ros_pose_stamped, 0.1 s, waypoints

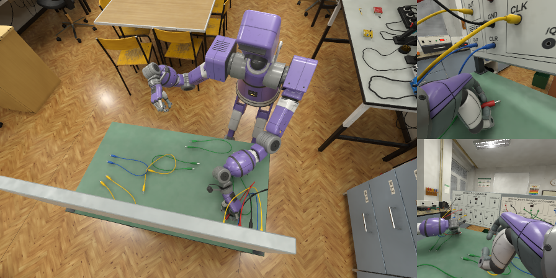R 374 -343 232, 22 62 -75, 88 20 42, 10, tips 18 30 106, 18 65 108, 6 44 74, -10 40 66. L 695 106 1, 49 -3 -87, -25 -96 -11, 4, tips 18 -33 107, 18 -60 108, 6 -43 74, -10 -40 66. Base. Camera 844 116 1018, -43 -23 -87, -40 91 -4
right_pose: {position: {x: 0.3745, y: -0.3431, z: 0.2320}, orientation: {x: -0.531, y: -0.770, z: -0.340, w: 0.094}}
right_gripper: {position: 0.0095}
right_thumb: {thumb_x: 0.0176, thumb_y: 0.0296, thumb_z: 0.1064}
right_index: {index_x: 0.0178, index_y: 0.0646, index_z: 0.1080}
right_middle: {middle_x: 0.0064, middle_y: 0.0435, middle_z: 0.0740}
right_ring: {ring_x: -0.0102, ring_y: 0.0400, ring_z: 0.0661}
left_pose: {position: {x: 0.6947, y: 0.1057, z: 0.0006}, orientation: {x: -0.957, y: 0.135, z: -0.255, w: 0.019}}
left_gripper: {position: 0.0040}
left_thumb: {thumb_x: 0.0178, thumb_y: -0.0328, thumb_z: 0.1065}
left_index: {index_x: 0.0185, index_y: -0.0605, index_z: 0.1082}
left_middle: {middle_x: 0.0059, middle_y: -0.0430, middle_z: 0.0741}
left_ring: {ring_x: -0.0099, ring_y: -0.0403, ring_z: 0.0659}
base: {forward: 0.0000, left: 0.0000, turn_left: 0.000}

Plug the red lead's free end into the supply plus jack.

right_pose: {position: {x: 0.3750, y: -0.3428, z: 0.2318}, orientation: {x: -0.531, y: -0.770, z: -0.340, w: 0.097}}
right_gripper: {position: 0.0094}
right_thumb: {thumb_x: 0.0177, thumb_y: 0.0292, thumb_z: 0.1068}
right_index: {index_x: 0.0178, index_y: 0.0644, index_z: 0.1080}
right_middle: {middle_x: 0.0063, middle_y: 0.0436, middle_z: 0.0740}
right_ring: {ring_x: -0.0102, ring_y: 0.0400, ring_z: 0.0657}
left_pose: {position: {x: 0.6946, y: 0.1058, z: -0.0011}, orientation: {x: -0.957, y: 0.139, z: -0.255, w: 0.018}}
left_gripper: {position: 0.0002}
left_thumb: {thumb_x: 0.0178, thumb_y: -0.0347, thumb_z: 0.1065}
left_index: {index_x: 0.0189, index_y: -0.0537, index_z: 0.1083}
left_middle: {middle_x: 0.0057, middle_y: -0.0436, middle_z: 0.0734}
left_ring: {ring_x: -0.0100, ring_y: -0.0401, ring_z: 0.0654}
base: {forward: 0.0000, left: 0.0000, turn_left: -0.001}
